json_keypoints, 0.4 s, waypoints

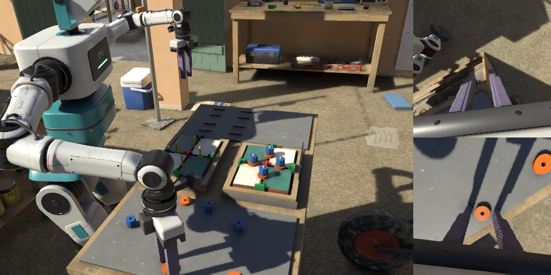R 420 -583 23, 0 0 -100, 49 -87 0, 47. L 377 411 126, 0 0 -100, 60 80 0, 29. Camera 556 -1146 659, -6 87 -48, 100 4 -4
{"right": {"points": [419.9, -583.7, 142.9, 403.2, -554.2, 23.0, 435.9, -612.7, 22.8]}, "left": {"points": [376.4, 411.2, 246.4, 391.5, 430.7, 126.4, 362.0, 391.4, 126.3]}}

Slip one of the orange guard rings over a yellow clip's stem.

{"right": {"points": [420.0, -584.3, 141.2, 413.2, -572.2, 21.3, 426.4, -595.7, 21.2]}, "left": {"points": [376.4, 411.4, 246.2, 391.5, 431.0, 126.2, 362.1, 391.6, 126.2]}}
